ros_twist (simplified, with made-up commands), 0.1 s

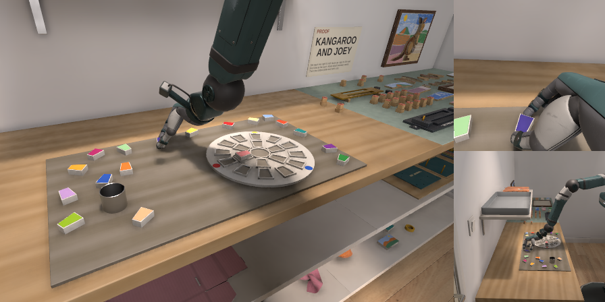R 717 173 21, 27 52 -81, 90 -43 3, 15, tips 16 25 124, 16 66 125, 6 44 69. Base. Camera 134 352 318, 74 -46 -48, -51 -86 4

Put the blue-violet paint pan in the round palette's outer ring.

twist: {linear: {x: -0.004, y: -0.007, z: 0.006}, angular: {x: 0.50, y: -0.24, z: -0.30}}
gripper: {position: 0.000}
thumb: {thumb_x: 0.001, thumb_y: -0.021, thumb_z: 0.007}
index: {index_x: -0.005, index_y: 0.021, index_z: 0.010}
middle: {middle_x: 0.000, middle_y: 0.000, middle_z: 0.000}
cmd_vel: {linear: {x: 0.000, y: 0.000}, angular: {z: 0.00}}
